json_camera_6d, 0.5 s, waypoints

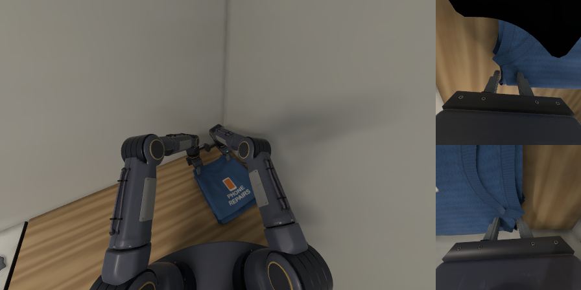R 54 75 944, 26 65 71, -52 -53 67, 38. L -124 150 872, 5 76 65, 52 53 -67, 38. Base. Head -6 45. Camera 795, 0 -70 -71
{"right": {"position": [0.054, 0.075, 0.944], "rotation": [-0.816, 0.543, -0.197, -0.516, -0.531, 0.672], "gripper": 0.038}, "left": {"position": [-0.124, 0.150, 0.872], "rotation": [0.855, -0.369, 0.365, 0.516, 0.532, -0.671], "gripper": 0.038}, "base": [0.000, 0.000, 0.000], "head": [-0.106, 0.787]}

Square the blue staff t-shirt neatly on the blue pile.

{"right": {"position": [0.048, 0.065, 0.947], "rotation": [-0.826, 0.531, -0.188, -0.518, -0.584, 0.626], "gripper": 0.042}, "left": {"position": [-0.131, 0.141, 0.875], "rotation": [0.855, -0.371, 0.362, 0.518, 0.581, -0.628], "gripper": 0.042}, "base": [0.000, 0.000, 0.000], "head": [-0.104, 0.786]}
